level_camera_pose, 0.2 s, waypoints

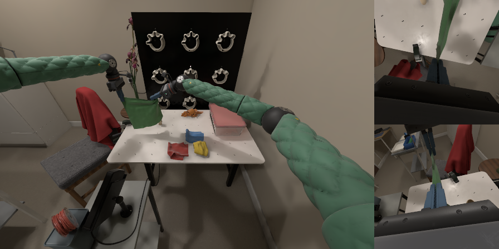R -209 361 755, -90 44 0, 0 0 100, 2. L -393 372 756, 10 100 0, 0 0 -100, 2. Base. Head 2 36. Camera 637, 0 60 80, 100 0 0
R448590439410544500500500600002 L402593439510600500500500400002 B500500500 E500500

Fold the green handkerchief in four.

R449591440405532500500500600004 L401595440510600500500500400003
